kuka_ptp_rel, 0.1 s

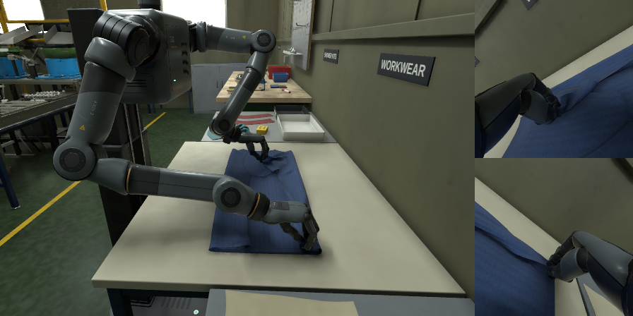R joints -21 27 -10 106 3 -18 22, 506 -332 832, 45 2 -89, 89 6 45, 0, tips 15 38 124, 24 52 125, 6 52 125, -13 48 121. L joints 87 23 -135 121 -163 97 -15, 395 147 835, 40 3 -91, -88 -26 -40, 0, tips 16 -38 124, 24 -51 125, 6 -50 125, -13 -48 121. Torso joints 730. Base. Camera 404 -885 1268, -10 92 -39, 99 11 -1

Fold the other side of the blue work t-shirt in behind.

R: PTP_REL {A1 -0.03, A2 1.04, A3 -0.24, A4 0.83, A5 0.79, A6 -1.74, A7 0.39}
R: GRIP(7.5)
R: SET_thumb({thumb_x -1.5, thumb_y -18.5, thumb_z 4.5})
R: SET_index({index_x 1.5, index_y 14.6, index_z 2.0})
R: SET_middle({middle_x 0.0, middle_y 10.7, middle_z 1.5})
R: SET_ring({ring_x -0.5, ring_y 9.0, ring_z 0.0})
L: PTP_REL {A1 0.57, A2 0.57, A3 0.24, A4 0.55, A5 0.72, A6 -1.27, A7 -0.43}
L: GRIP(7.3)
L: SET_thumb({thumb_x -1.5, thumb_y 17.8, thumb_z 4.4})
L: SET_index({index_x 1.5, index_y -14.7, index_z 2.5})
L: SET_middle({middle_x 0.0, middle_y -13.4, middle_z 2.9})
L: SET_ring({ring_x -0.5, ring_y -9.0, ring_z 0.0})
